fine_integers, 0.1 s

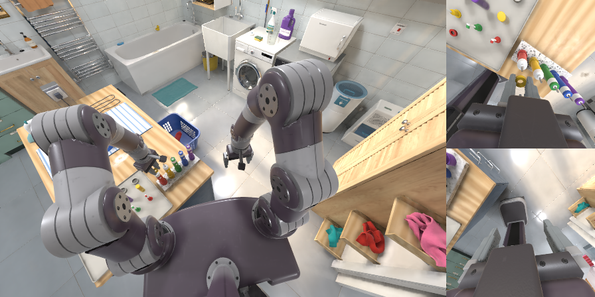R 319 -145 271, 0 0 -100, 0 -100 0, 94. L 388 245 214, -1 1 -100, 85 -52 -1, 22. Base. Camera 10 -14 896, 53 -11 -84, -21 -98 0
31856,-14501,27106,31398,3,-26,9400,38794,24521,21384,-27335,-15265,128,2249,0,0,0

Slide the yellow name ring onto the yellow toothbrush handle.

31869,-14514,27098,31413,2,-18,9400,42308,22003,21102,-27423,-15296,115,1850,7,17,-5
